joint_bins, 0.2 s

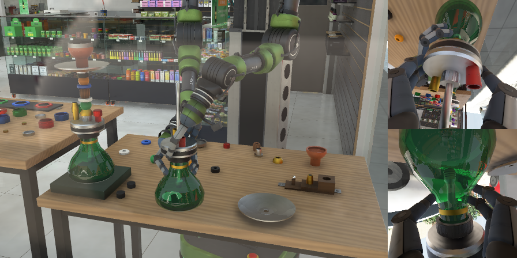R joints -33 15 37 -115 -30 21, 588 84 801, 60 65 -47, -74 68 0, 62, tips 0 -39 145, 12 45 146, -12 34 146. L joints -5 10 78 14 -48 -162, 592 91 880, -1 -44 -90, 99 14 -8, 97, tips 0 58 145, 12 -56 147, -12 -57 146. Torso joints 757. Base. Camera 1451 727 1277, -79 -54 -31, -56 83 0

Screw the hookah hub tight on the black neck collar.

128 128 128 128 128 128 95 128 128 128 128 128 128 128 128 128 115 118 140 64 126 225 205 128 130 128 128 126 128 128 125 128 128 128 128 128
